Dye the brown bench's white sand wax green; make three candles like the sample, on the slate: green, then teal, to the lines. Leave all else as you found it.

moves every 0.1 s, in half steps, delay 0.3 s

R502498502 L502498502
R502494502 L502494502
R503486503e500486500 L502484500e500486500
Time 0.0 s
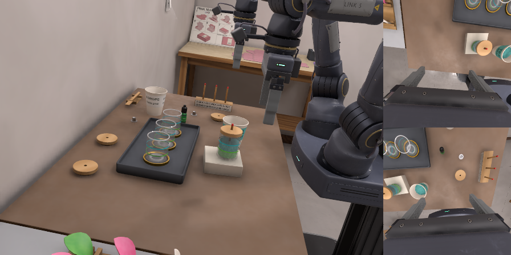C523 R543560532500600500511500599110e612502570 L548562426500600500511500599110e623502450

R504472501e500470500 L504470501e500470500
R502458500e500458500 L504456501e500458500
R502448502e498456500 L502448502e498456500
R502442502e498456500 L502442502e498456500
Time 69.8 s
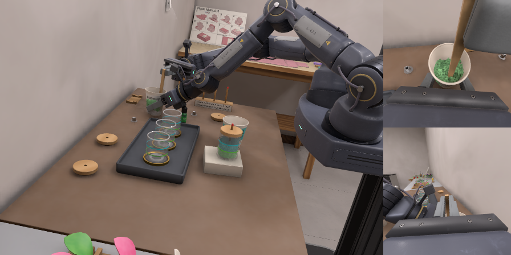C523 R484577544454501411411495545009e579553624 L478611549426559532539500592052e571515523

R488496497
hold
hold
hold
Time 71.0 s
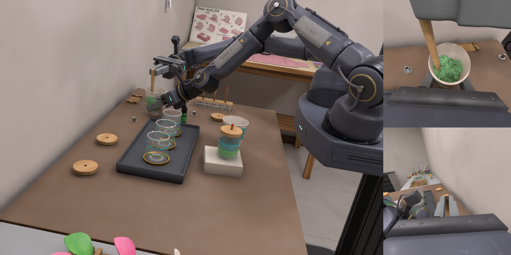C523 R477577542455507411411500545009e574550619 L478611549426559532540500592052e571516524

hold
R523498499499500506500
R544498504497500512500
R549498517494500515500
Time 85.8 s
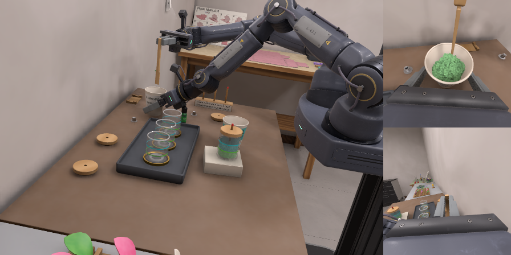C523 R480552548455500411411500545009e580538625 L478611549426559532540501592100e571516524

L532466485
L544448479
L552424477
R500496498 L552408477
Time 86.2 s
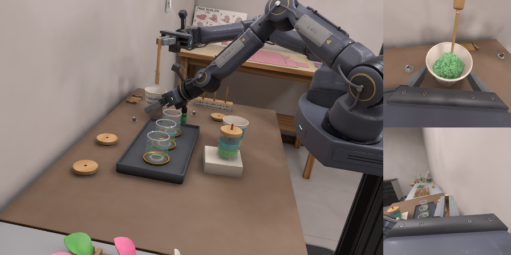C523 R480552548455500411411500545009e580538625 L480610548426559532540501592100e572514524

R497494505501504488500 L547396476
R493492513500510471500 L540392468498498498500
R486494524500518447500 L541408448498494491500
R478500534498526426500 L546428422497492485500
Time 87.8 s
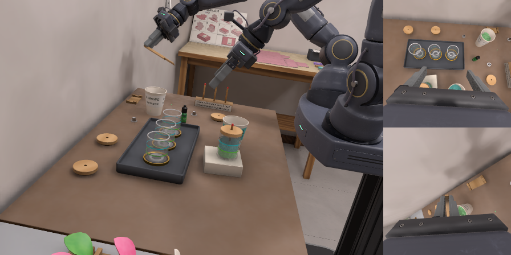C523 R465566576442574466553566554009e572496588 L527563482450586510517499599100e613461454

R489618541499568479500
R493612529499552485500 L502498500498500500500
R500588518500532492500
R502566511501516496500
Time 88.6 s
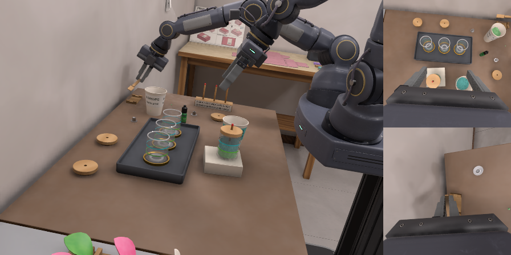C523 R460602590456590506589544489009e556520570 L529562476453588507515500599100e615461450

R502534500
R502524500
R504516499
R504506499500500502512
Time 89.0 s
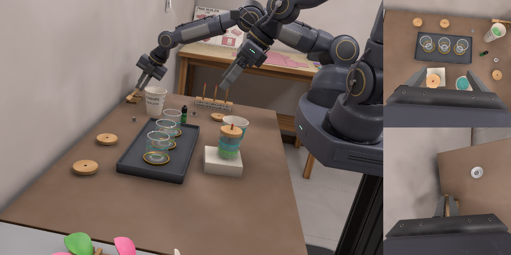C523 R460611590457590507589544487009e555526570 L529562476453588507515500599100e615461450

R504504499
hold
hold
hold
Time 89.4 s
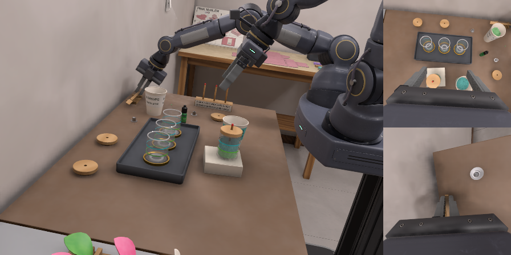C523 R460613591456589507589545487009e554526570 L529562476453588507515500599100e615461450

hold
hold
hold
R502496502 L503498503
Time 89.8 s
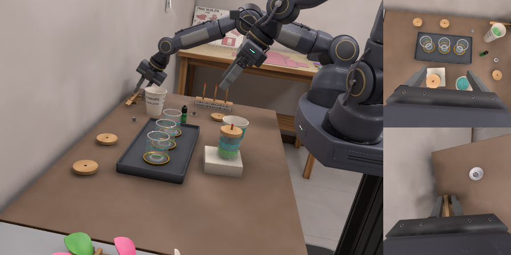C523 R460614590456590507589544487021e554527570 L529562476453588507515500599100e615461450

L505498503
hold
hold
hold
R507488497
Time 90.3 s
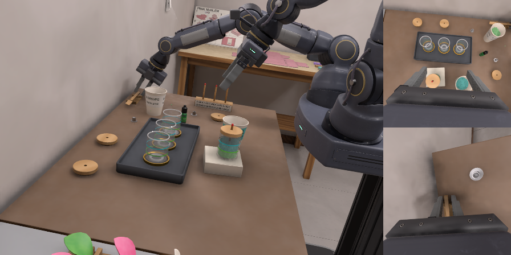C523 R460614591456590507589544487021e554527570 L529562477453588507515500599100e615461450

R513472497
R523446497
R531426497
R534400495
R536386496500500498500
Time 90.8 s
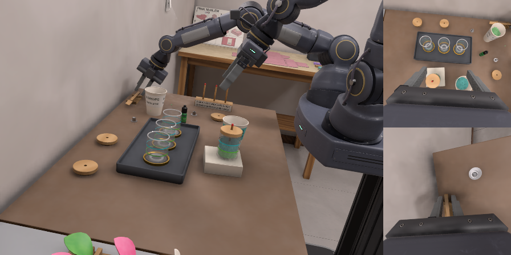C523 R461610590456590507589545487021e556520570 L529562477453588507515500599100e615461450

R544390496501502496500
R557400492504504493504
R584438490508508483500
R609474488512514476500
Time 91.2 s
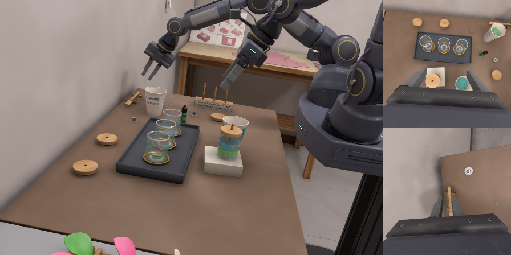C523 R467593590456590507589545488021e562506568 L530562477453588507515500599100e615461450

R633506485517518471500
R645520484520520468500
R649526485520522466500
R651526485522522466500e534490413
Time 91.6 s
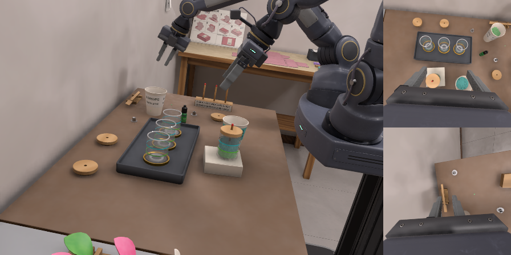C523 R484579588466593513592536484025e572490561 L530562477453588507515500599100e615461450

R649524485522522466500e532500415
R645522484522522468500
R630520487519518471500
R609516490518516475500
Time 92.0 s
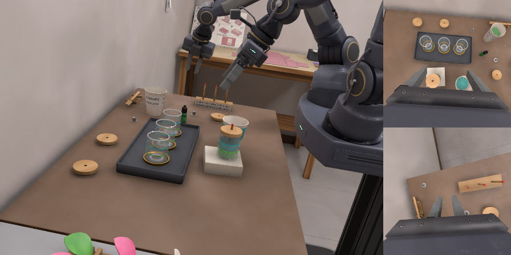C523 R518584584494595532595515473025e583484540 L530562477453588507515500599100e615462450

R573510494512510482500 L502498500
R542506497507506489500
R516502500
hold
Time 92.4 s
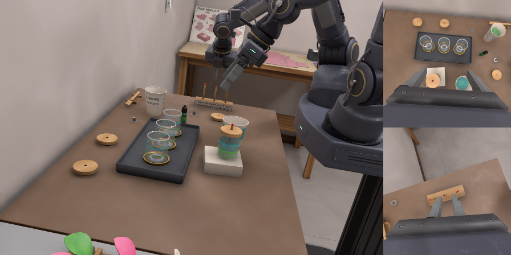C523 R540587581514590542593503463025e587484531 L530562477453588507515500599100e615462450

hold
R502500500
hold
hold
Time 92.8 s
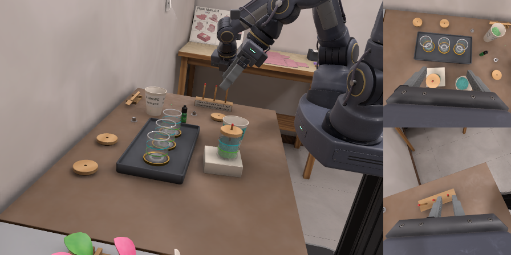C523 R546588580519588544592500461025e588485528 L530562477453588507515500599100e615462450

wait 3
R502500500
hold
hold
R502500502
hold
R502502502
R503506503
R506516508
R509526514
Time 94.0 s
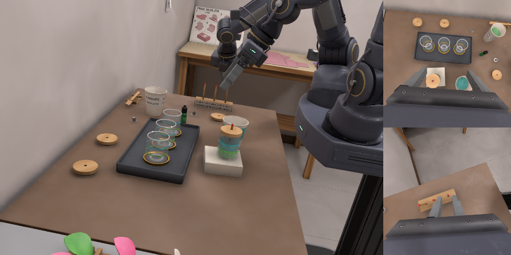C523 R546589580519588544592500461025e587486528 L530562477453588507515500599100e615462450

R511532517
R511534517
R511528515
R508518510
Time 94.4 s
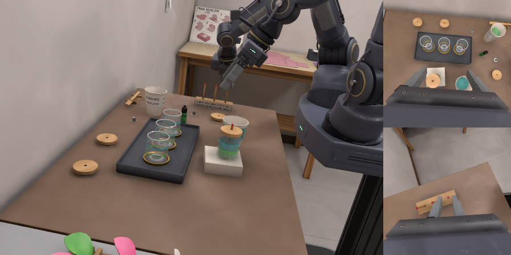C523 R547594583519588544592500461025e584488529 L530562477453588507515500599100e615462450

R505510505
R503504503
hold
hold
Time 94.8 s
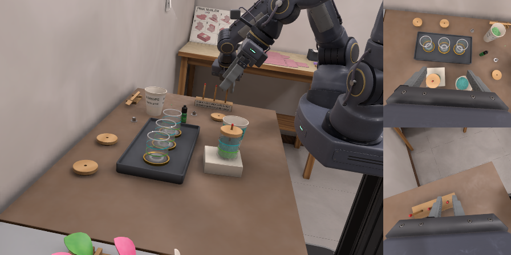C523 R548598585519588544592500461025e582490529 L530562477453588507515500599100e615462450

R502498500502500500475
hold
hold
hold
hold
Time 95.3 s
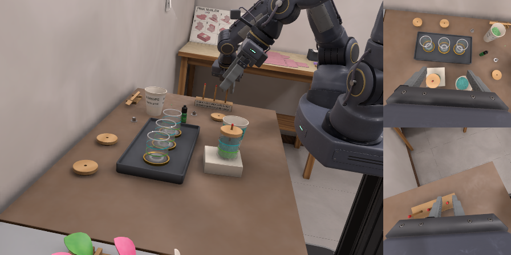C523 R548598585519587545592500461025e582490529 L530562477453588507515500599100e615462450

hold
R502500500
hold
hold
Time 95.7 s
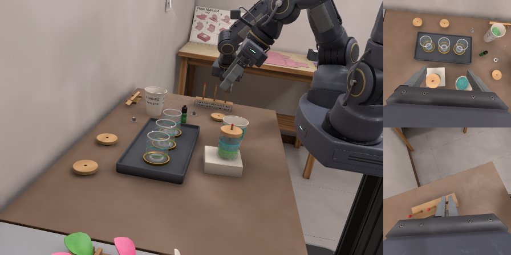C523 R548598585519587545592500461005e582490529 L530562477453588507515500599100e615462450

R502492500
R502480500
R502462502
R502448502
R496430501500498500500
R487416505500494500500
R467408511500482500500
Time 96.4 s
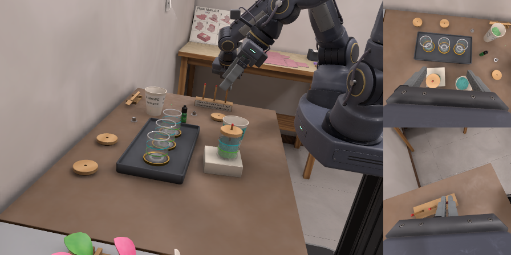C523 R548593585519587545592500461005e586486530 L529562477453588507515500599100e615462450

R443404518500470500500
R416418526500456500500
R394432533500444500500
R377456536500436500500
